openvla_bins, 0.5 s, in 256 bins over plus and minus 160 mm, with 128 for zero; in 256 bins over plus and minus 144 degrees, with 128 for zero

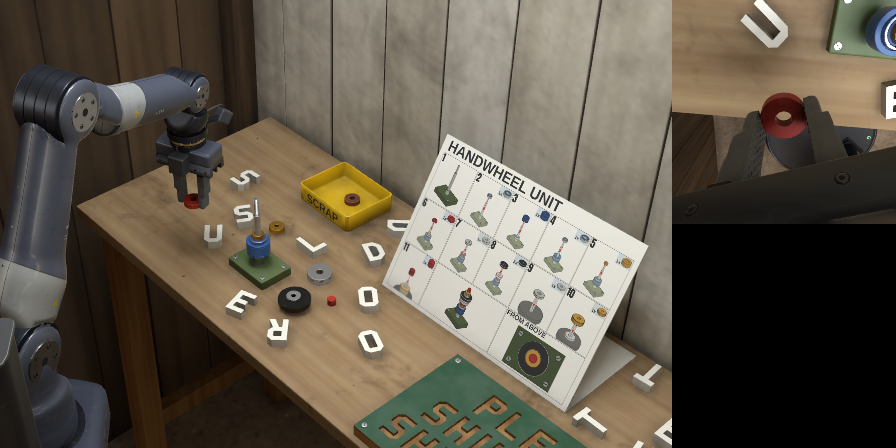R -257 -48 1996, -1 79 62, 90 28 -34, 34. Base. Camera 2153, 0 -79 -61

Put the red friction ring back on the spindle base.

193 106 89 128 135 133 0 128 128 128
